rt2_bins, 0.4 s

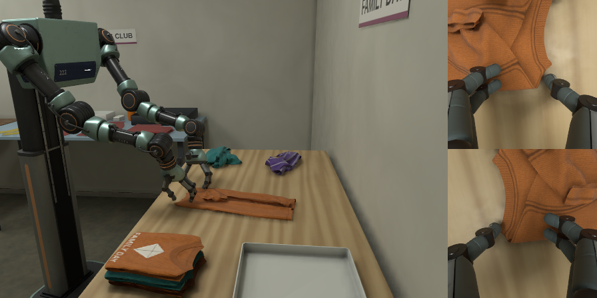R 588 -61 33, 13 33 -94, 99 0 14, 57, tips 0 -38 146, 12 36 146, -12 37 147. L 593 62 32, 13 -32 -94, -99 0 -13, 57, tips 0 38 145, 12 -36 147, -12 -36 146. Base. Camera 1145 -1145 565, -32 90 -28, 94 33 -3

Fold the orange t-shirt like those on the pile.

0 128 128 120 128 128 128 139 128 128 128 128 128 128 128 128 128 128 128 120 128 128 128 138 128 128 128 128 128 128 128 128 128 128 128 128
